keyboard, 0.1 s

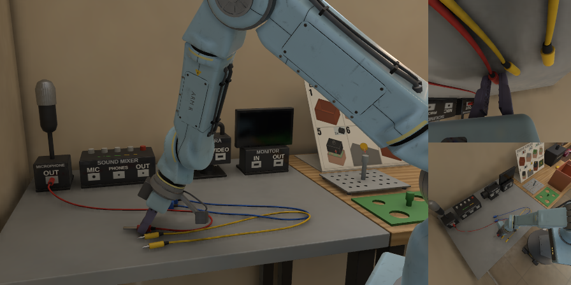R -142 357 733, -49 87 1, -2 0 -100, 16. Camera 372, 0 24 97, 100 0 0

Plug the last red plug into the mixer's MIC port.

> x15
